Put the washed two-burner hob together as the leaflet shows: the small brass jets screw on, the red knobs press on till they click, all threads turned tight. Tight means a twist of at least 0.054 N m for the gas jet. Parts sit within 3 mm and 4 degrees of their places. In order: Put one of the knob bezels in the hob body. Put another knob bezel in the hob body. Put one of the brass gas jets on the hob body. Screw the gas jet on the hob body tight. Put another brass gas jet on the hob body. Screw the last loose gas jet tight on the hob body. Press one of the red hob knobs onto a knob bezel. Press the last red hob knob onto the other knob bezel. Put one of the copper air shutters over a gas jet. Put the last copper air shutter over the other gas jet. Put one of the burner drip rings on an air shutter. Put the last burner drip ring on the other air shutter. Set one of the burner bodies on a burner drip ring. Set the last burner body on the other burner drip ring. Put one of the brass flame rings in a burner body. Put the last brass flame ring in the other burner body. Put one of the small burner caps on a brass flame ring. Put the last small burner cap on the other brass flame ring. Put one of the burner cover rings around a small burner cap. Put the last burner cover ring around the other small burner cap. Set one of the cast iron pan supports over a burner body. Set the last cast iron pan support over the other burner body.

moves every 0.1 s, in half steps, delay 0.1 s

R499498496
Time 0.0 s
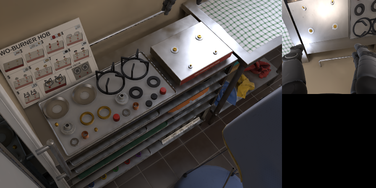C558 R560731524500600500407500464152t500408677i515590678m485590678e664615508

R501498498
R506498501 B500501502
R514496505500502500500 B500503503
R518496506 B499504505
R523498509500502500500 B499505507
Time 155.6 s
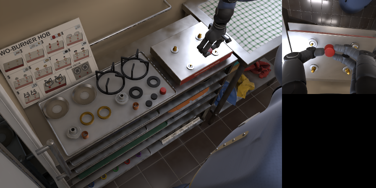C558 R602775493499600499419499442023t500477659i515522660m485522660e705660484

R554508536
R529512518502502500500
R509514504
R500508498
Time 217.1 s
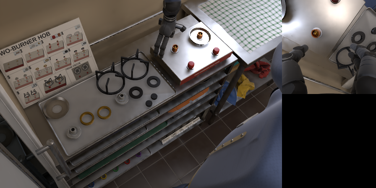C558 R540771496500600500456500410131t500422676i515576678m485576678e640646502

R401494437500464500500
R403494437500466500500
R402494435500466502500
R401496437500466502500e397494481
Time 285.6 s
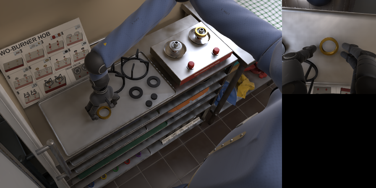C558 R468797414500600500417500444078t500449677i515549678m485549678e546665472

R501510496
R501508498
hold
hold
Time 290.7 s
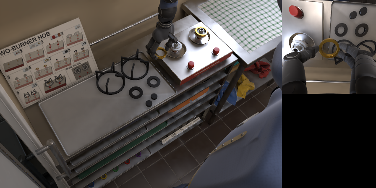C558 R537765483499600499418499443060t500458677i515540678m485540678e635642501

R576494576e585508494
R573496573e578504492
R562500561e562504491
R548506546
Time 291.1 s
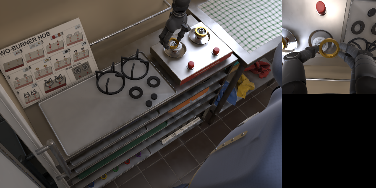C558 R553765499499600499418499443060t500458677i515540678m485540678e654644500

R526510525
R510514506
R500508498
R499500496
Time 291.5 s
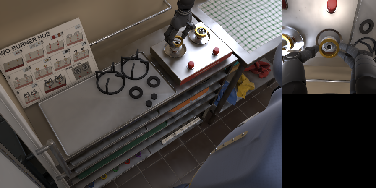C558 R558768504500600499418499443060t500458677i515540678m485540678e660646499

hold
hold
R501502496
R501510496
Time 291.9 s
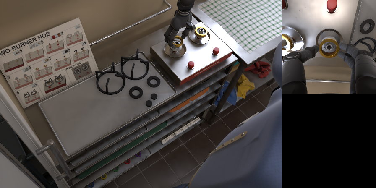C558 R558768504500600500417500444060t500458677i515540678m485540678e660646499

R501516496
R499516496
R499512496
R501510496
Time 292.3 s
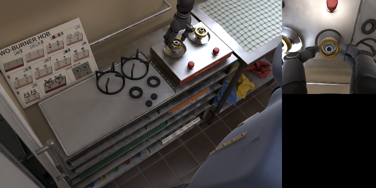C558 R558773504500600500417500444060t500458677i515540678m485540678e659648500

R501506498
R501504498
R499500496
R499498496
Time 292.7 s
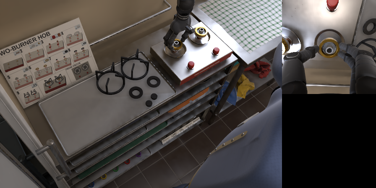C558 R558775504500600500417500444060t500458677i515540678m485540678e659649500

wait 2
Rt500506499i500495499m500495499
R501498496t500502500i500498500m500498500
Rt500499500i500501500m500501500
Rt500498500i500502500m500502500
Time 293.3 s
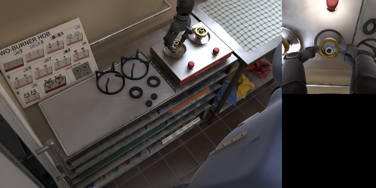C558 R558775504500600500417500444061t500457677i515541678m485541678e659649500

R500496498t500497500i500504500m500504500
Rt500496500i500505500m500505500
Rt500496500
Ri500503500m500503500
hold
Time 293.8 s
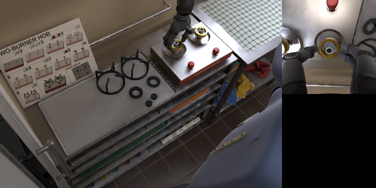C558 R558775504500600500417500444070t500453677i515545678m485545678e659649500

hold
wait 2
R499480496
R499462496
R499452496e507480496
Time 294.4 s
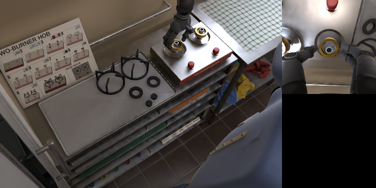C558 R558773504500600500417500444072t500452677i515546678m485546678e659649500

R501456498
R500470498
R500488498
hold
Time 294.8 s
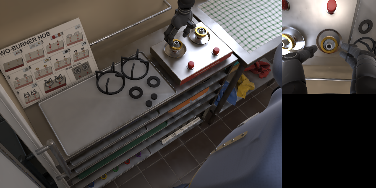C558 R558766504499600500417499444072t500452677i515546678m485546678e661645499

hold
hold
Ri500501500m500501500
Rt500493502i500507502m500507502
Rt500482504i500521503m500521503
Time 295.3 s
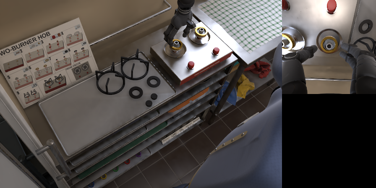C558 R558766504500600500417500444073t500451677i515547678m485547678e661645499

Rt500464501i500529502m500529502
Rt500464498i500536498m500536498
Rt500477497
Rt500490498i500515497m500515497
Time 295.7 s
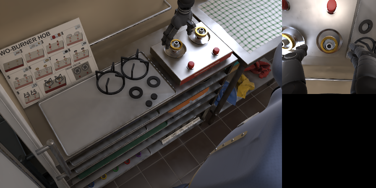C558 R558766504500600500417500444144t500414678i515581680m485581680e661645499

Rt500495499
hold
Rt500503499i500496500m500496500
R499494494t500513500i500488500m500488500
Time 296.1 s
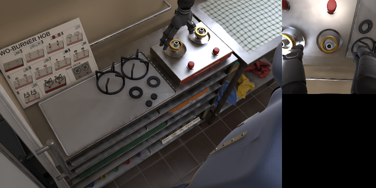C558 R558766504500600500417500444152t500407677i515590678m485590678e661645499

R498492490i500488500m500488500
R493490481500502500500t500510499i500489499m500489499
R487490472500504500500t500508499i500489499m500489499
R482490461t500506500i500489500m500489500
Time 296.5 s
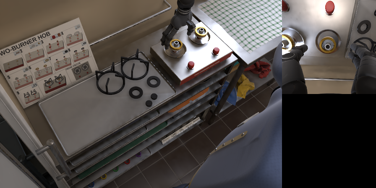C558 R557765502500600500417500444131t500422677i515575678m485575678e660645499

R482492457500504500500t500506500i500487500m500488500
R481494455500504500500t500507500i500487500m500487500
R481496453500504500500t500508500i500488500m500488500e478496503
R481498453t500508500i500487500m500488500e472494503
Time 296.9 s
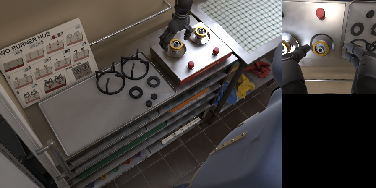C558 R554764495500600500416500446111t500429677i515562678m485563678e656644500

R481498453500504500500t500508500i500487499m500488500
R481500453t500509500i500488495m500488496
R481500453498504500500t500510500i500488488m500488490
R481500455498504500500t500510500i500487484m500487483
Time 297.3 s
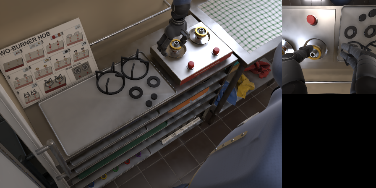C558 R549764484500600500414500449082t500440677i515544675m485545676e650643500

R481500455500504500500t500510500i500489487m500489486
R481502453500504500500t500511494i500490493m500489492
R479502454t500512489i500497498m500497498e467498502
R479504456500504500500t500512484i500496499m500496499
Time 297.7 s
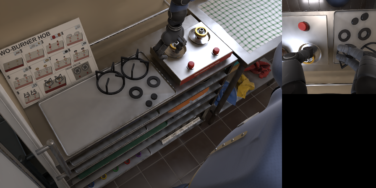C558 R545765475500600500413500452055t500454674i515530660m485531661e644644501

R481502455t500513487i500498500
R481504455498504500500t500510492
R481504455t500502502i500499500
R481508455500504500500t500496504i500497499m500497499
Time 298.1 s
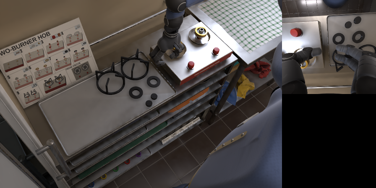C558 R541767467500600500411500454038t500468659i515528660m485529660e636643501

R481508453500504500500t500499499i500499500m500499500
R479506454500504500500i500501500e465502500
R481506455500504502500t500503497i500501501
R482508457t500504499
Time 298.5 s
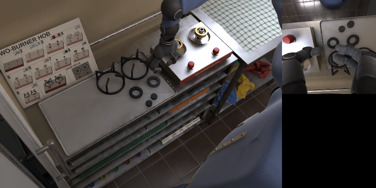C558 R537769458500600500410500456038t500467659i515527660m485528660e628644501

R483510455500504500500
R481512455
R482514457500504500500
R482514459
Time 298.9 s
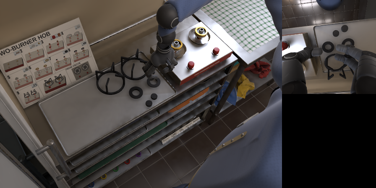C558 R533772449500600500409500458035t500470659i515528660m485528660e619646501

R482514459498504500500e468510497
R483516457498504500500
R482518457500504500500
R482520459500504500500
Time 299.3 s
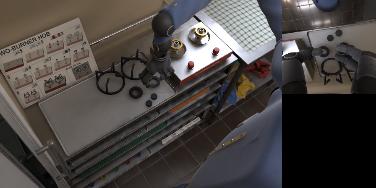C558 R529775441500600500408500461035t500471659i515528660m485528660e610648500

R483522463
R485526462500504500500
R487528464500504502500
R486530468500504502500
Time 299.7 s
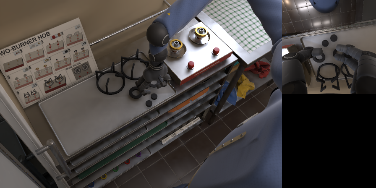C558 R525781433500600500407500464035t500471659i515528660m485528660e600652498

R489534472e474528494
R491536478500504500500e476524495
R494538483
R497532488500504500500
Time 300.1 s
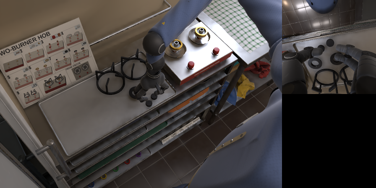C558 R523788429500600500406500466035t500471659i515528660m485528660e593658497

R501530494
R501516496500502502500
R501508498500502502500
R500502498
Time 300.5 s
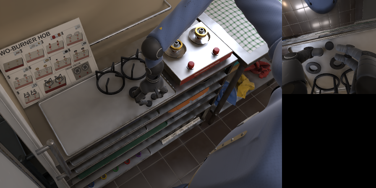C558 R523794428500600500405500468035t500471659i515528660m485528660e591662497

hold
R499498496
hold
R501500496
R501510496
R499522496
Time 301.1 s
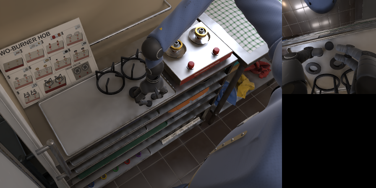C558 R523795428500600500405500468035t500471659i515528660m485528660e592663497

R499528496
R500528498
R500524498
R501518498
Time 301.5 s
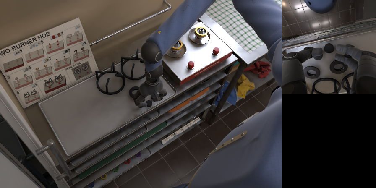C558 R523800428500600500405500468035t500471659i515528660m485528660e591668496

R501510496
R501506498
R500502498
hold
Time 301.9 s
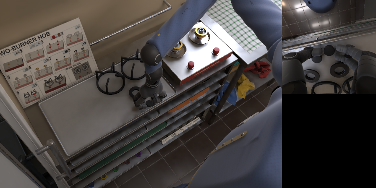C558 R523804428500600500405500468035t500471659i515528660m485528660e591670496

hold
Rt500504500i500494500m500495501
hold
Rt500504500m500495500
Rt500503500i500494500m500494500
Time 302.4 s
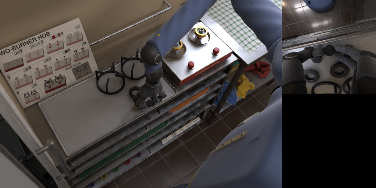C558 R523804428500600500405500468029t500473659i515524661m485525661e591670496

Rt500503500i500494500m500494500
Rt500498500
Rt500500499i500499499m500499499
Rt500503498i500498498m500498498
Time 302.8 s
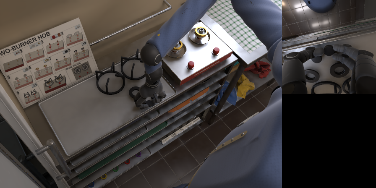C558 R523804428500600500405500468023t500474660i515520661m485520661e591670496

Rt500506497i500498497m500498497
hold
R501496496t500506498i500495498m500495498
R499490496
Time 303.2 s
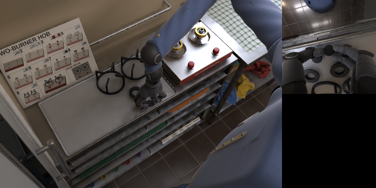C558 R523804428500600500405500468023t500475658i515520660m485521660e591670496

R500482498
R500474498e504482501
R501470498e503478505
R499470496e504480501
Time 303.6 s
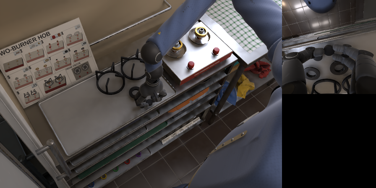C558 R523801428500600500405500468023t500475658i515520661m485520660e591668496

R499478496
hold
hold
R500496498
hold
